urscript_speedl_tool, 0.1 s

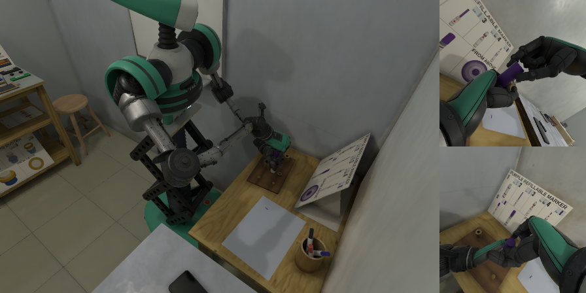R 257 706 793, 11 94 32, 98 -4 -21, 9, tips 16 29 124, 15 60 125, 6 45 63, -10 43 56, -22 42 51. L 222 758 741, -44 -7 -90, -90 12 43, 0, tips 26 -61 112, 22 -42 63, 6 -40 63, -10 -38 59, -21 -38 56. Base. Camera 916, 1 66 75, 100 -1 0

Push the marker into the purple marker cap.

speedl(in_tool([-0.001, 0.000, -0.004, 0.00, 0.00, 0.00]), a=5) # right
rq_move(255) # right
set_thumb([0.000, 0.000, 0.000]) # right
set_index([0.000, 0.000, 0.000]) # right
set_middle([0.000, 0.000, 0.000]) # right
set_ring([0.000, 0.000, 0.000]) # right
set_little([0.000, 0.000, 0.000]) # right
speedl(in_tool([0.000, 0.000, 0.000, 0.00, 0.00, 0.00]), a=5) # left
rq_move(255) # left
set_thumb([0.000, 0.000, 0.000]) # left
set_index([-0.012, 0.000, 0.001]) # left
set_middle([0.000, 0.000, 0.000]) # left
set_ring([0.000, 0.000, 0.000]) # left
set_little([-0.010, 0.001, -0.009]) # left
set_base([0.000, 0.000, 0.00])
